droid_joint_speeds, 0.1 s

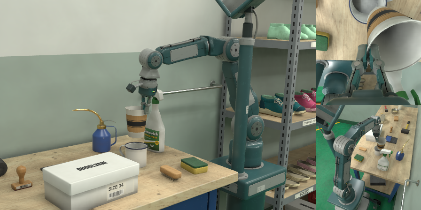R joints -79 16 85 -6 77 -21, 135 493 214, 12 2 -99, 97 21 12, 2. Base. Camera -1034 1440 551, 74 -64 -20, -65 -76 3

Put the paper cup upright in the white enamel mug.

[0.00, 0.00, 0.00, 0.00, 0.00, 0.00, 1.00, 0.000, 0.000, 0.00]
